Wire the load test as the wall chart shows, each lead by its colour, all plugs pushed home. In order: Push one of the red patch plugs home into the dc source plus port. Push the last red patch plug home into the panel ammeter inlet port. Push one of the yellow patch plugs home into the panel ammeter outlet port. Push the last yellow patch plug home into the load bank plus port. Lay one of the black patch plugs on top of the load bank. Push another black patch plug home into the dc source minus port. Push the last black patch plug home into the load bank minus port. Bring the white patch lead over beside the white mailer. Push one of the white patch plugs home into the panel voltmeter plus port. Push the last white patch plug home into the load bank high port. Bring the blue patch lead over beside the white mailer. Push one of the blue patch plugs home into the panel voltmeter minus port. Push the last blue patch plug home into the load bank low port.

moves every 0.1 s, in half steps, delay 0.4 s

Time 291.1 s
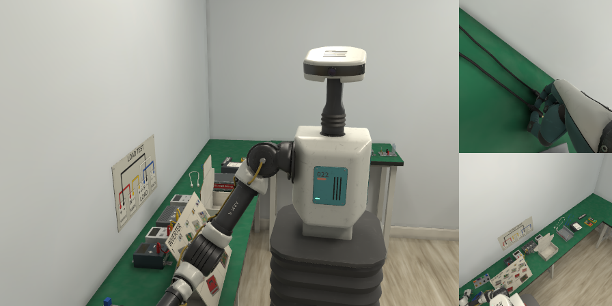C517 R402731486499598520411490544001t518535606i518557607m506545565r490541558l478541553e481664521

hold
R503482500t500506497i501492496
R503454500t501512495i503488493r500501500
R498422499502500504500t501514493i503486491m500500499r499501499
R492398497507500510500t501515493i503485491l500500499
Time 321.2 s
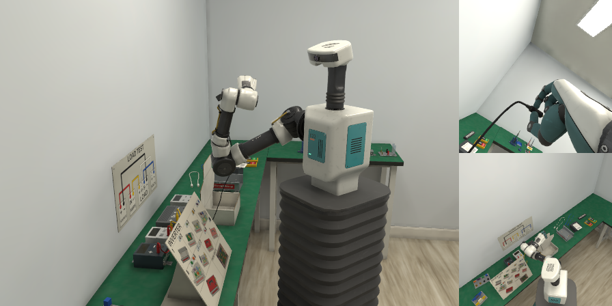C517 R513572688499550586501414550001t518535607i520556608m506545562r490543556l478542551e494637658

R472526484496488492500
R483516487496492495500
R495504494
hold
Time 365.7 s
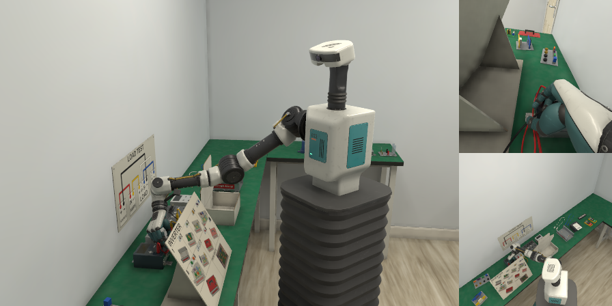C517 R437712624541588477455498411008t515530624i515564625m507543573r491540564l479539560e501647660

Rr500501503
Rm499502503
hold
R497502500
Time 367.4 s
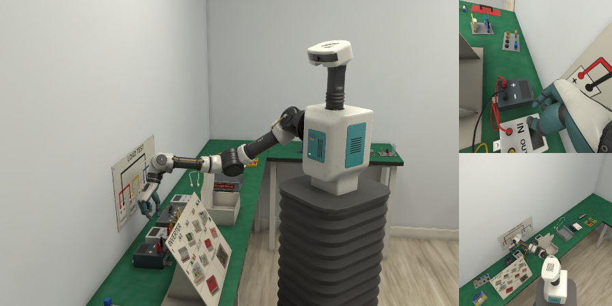C517 R420692650527596490426514434009t515530624i515564625m506544576r490540567l479539560e503645677

R514508607556528503500
R516508611556528503500
R517512612555528504500
R519516616554528509500
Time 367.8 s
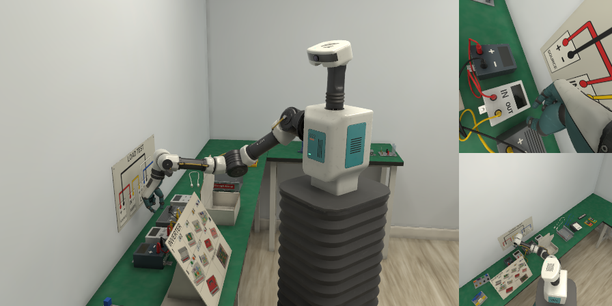C517 R421694670526595519414532460009t515530624i515564625m506544575r490540566l479539560e507648681

R519518610553526513500
R515520592551518522500
R512522567550510531500
R514524538545498537500
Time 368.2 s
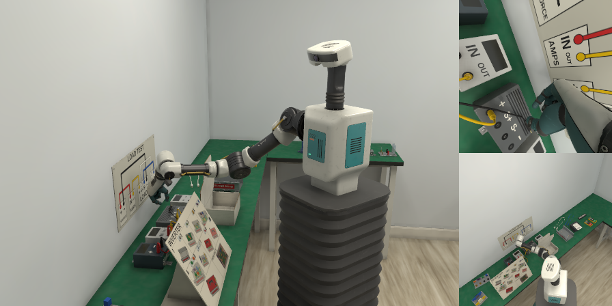C517 R424696694530583547408539492009t515530624i515564625m506544575r490540566l479539560e510650682

R516524515538488539500
R518522499527482534500
R521520496518484526500
R515510497511490516500
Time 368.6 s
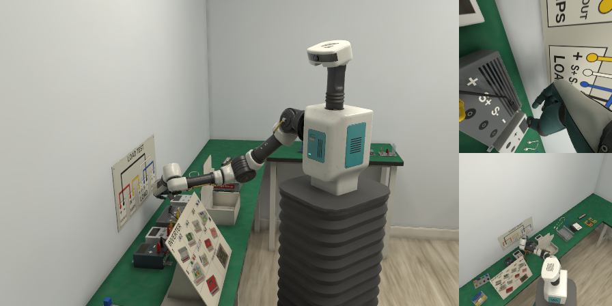C517 R426699713524567570403520514009t515530624i515564625m506544575r490540566l479539560e515655683

hold
hold
R500498497
hold
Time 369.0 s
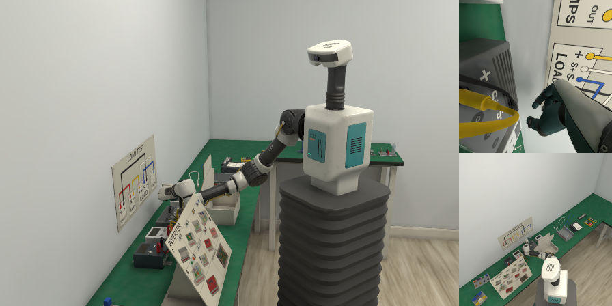C517 R428704713502557582400497505009t515530624i515563625m506544575r490540566l479539560e528661687

hold
hold
hold
hold
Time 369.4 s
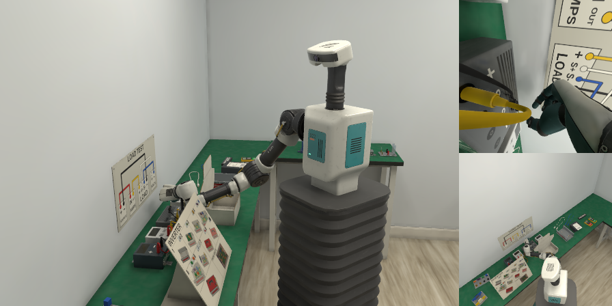C517 R428704714501556583400496504009t515530624i515564625m506544575r490540566l479539560e529662688

hold
hold
hold
hold
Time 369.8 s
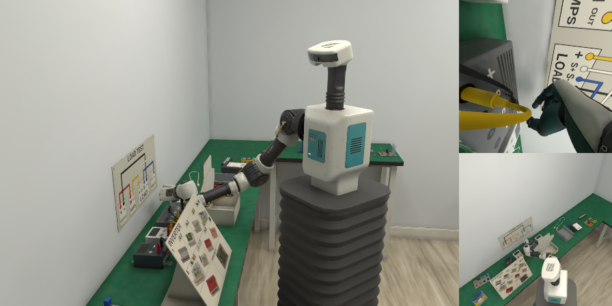C517 R428704713501556583400496504009t515530624i515564625m506544575r490540566l479539560e529662687

hold
hold
hold
hold
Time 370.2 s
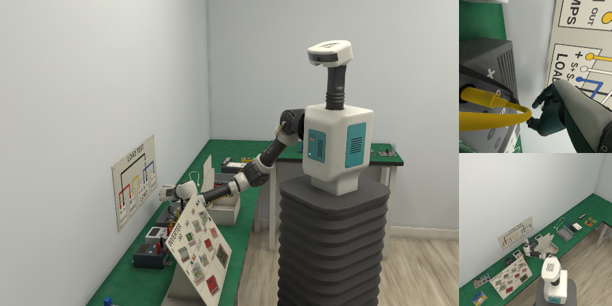C517 R428704713501556583400496504009t515530624i515564625m506544575r490540566l479539560e529662687

hold
hold
hold
hold
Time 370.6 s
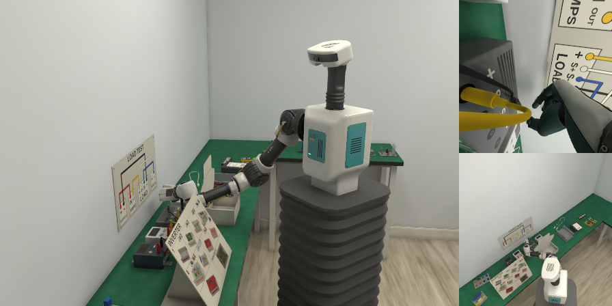C517 R428704713501556583400496504009t515530624i515564625m506544575r490540566l479539560e529662687

hold
hold
hold
hold
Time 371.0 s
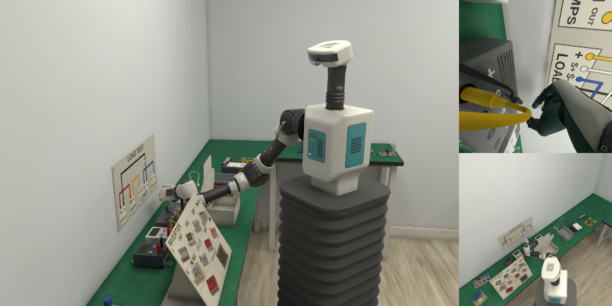C517 R428704713501556583400496504009t515530624i515564625m506544575r490540566l479539560e529662687

hold
hold
hold
hold
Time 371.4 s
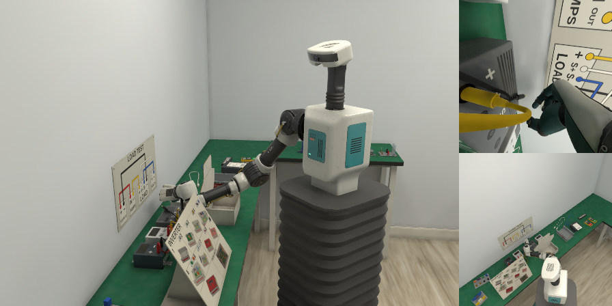C517 R428704713501556583400496504009t515530624i515564625m506544575r490540566l479539560e529662687

hold
R503466500499498502500
R504436498
R504422498
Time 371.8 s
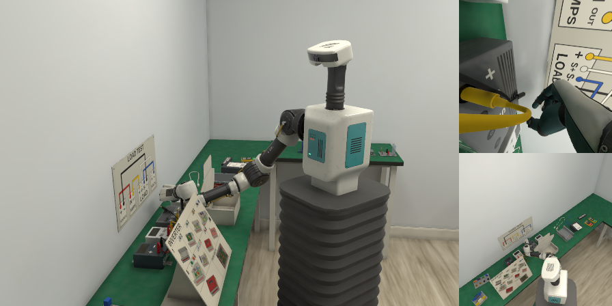C517 R428704713501556583400496504009t515530624i515564625m506544575r490540566l479539560e529662687

R505432496
R504456498
hold
hold
